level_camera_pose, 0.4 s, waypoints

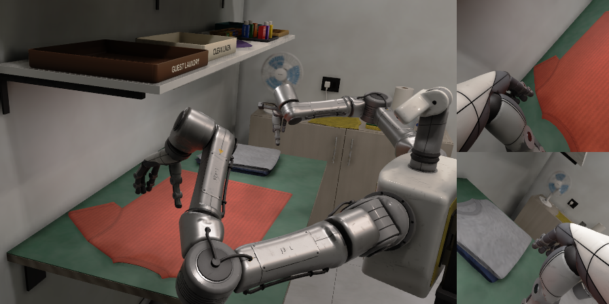R 224 518 1700, 2 99 14, 10 -14 98, 104, tips 9 -10 133, 25 112 135, 7 113 135, -11 113 131. L -135 489 1034, 0 100 0, 79 0 -62, 104, tips 9 10 133, 25 -112 135, 6 -113 135, -11 -113 131. Base. Camera 720, 2 33 94, 100 -6 0
R556629675502599514510486598104t500500500i500500500m500500500r500500500 L466622509500600500579500438104t500500500i500500500m500500500r500500500 B500500500

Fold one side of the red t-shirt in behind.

L466623508500600500579500438104 B495477517
